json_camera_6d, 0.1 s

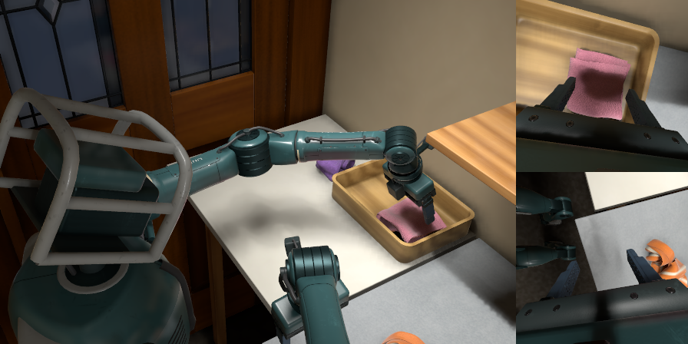R 83 256 933, 5 60 80, 87 -42 26, 80. L 348 75 1264, 33 61 72, 49 54 -69, 85. Base. Camera 1731, 0 -79 -61
{"right": {"position": [0.083, 0.256, 0.933], "rotation": [-0.486, -0.687, 0.540, 0.873, -0.416, 0.256], "gripper": 0.080}, "left": {"position": [0.348, 0.075, 1.264], "rotation": [0.809, -0.577, 0.117, 0.486, 0.542, -0.686], "gripper": 0.085}, "base": [0.000, 0.000, 0.000]}

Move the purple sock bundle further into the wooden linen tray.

{"right": {"position": [0.083, 0.256, 0.933], "rotation": [-0.486, -0.687, 0.540, 0.872, -0.416, 0.256], "gripper": 0.080}, "left": {"position": [0.348, 0.065, 1.257], "rotation": [0.809, -0.576, 0.118, 0.487, 0.543, -0.685], "gripper": 0.085}, "base": [0.000, 0.000, 0.000]}
